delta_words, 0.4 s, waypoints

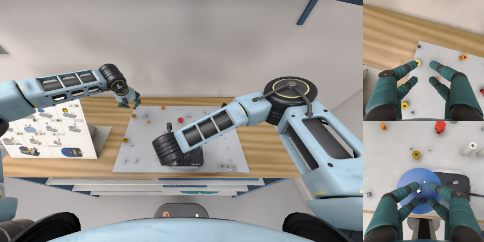R -41 488 232, -3 90 42, 100 -1 9, 17, tips 19 -16 131, 19 16 131, -19 16 131, -19 -16 131. L -260 434 464, -11 91 41, 97 0 26, 22, tips 19 19 131, 19 -19 131, -19 -20 131, -19 19 132. Base. Head 0 52. Camera 578, 0 78 62, 100 0 0

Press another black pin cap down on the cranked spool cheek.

R up 9 ccw 1 close 1t500500501i500500501m500500500r500500500 L right 0t500501500i500500500m500500500r500500500 B500500500
